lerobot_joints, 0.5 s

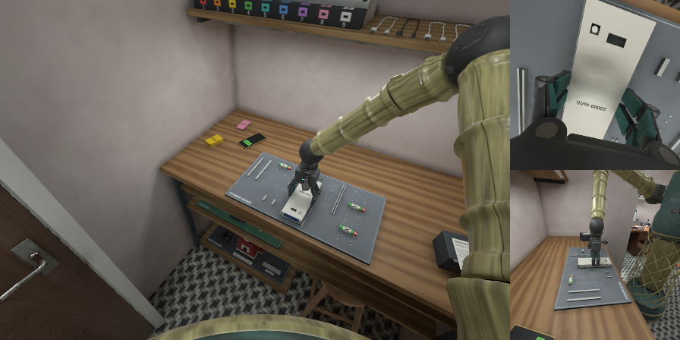R joints 115 24 22 97 -61 -36 -101, 751 -247 49, -1 0 -100, 58 82 -1, 83. Torso joints 794. Base. Camera 132 -6 797, 72 -5 -69, -7 -100 0
{"j1.pos": 114.8, "j2.pos": 24.4, "j3.pos": 22.3, "j4.pos": 97.5, "j5.pos": -61.1, "j6.pos": -35.6, "j7.pos": -101.1, "grip.pos": 74, "t1.pos": 794.0, "forward.pos": 0.0, "left.pos": 0.0, "turn_left.pos": 0.0}

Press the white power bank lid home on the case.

{"j1.pos": 115.0, "j2.pos": 24.4, "j3.pos": 22.3, "j4.pos": 97.6, "j5.pos": -60.9, "j6.pos": -35.8, "j7.pos": -101.2, "grip.pos": 88, "t1.pos": 794.1, "forward.pos": 0.0, "left.pos": 0.0, "turn_left.pos": 0.0}
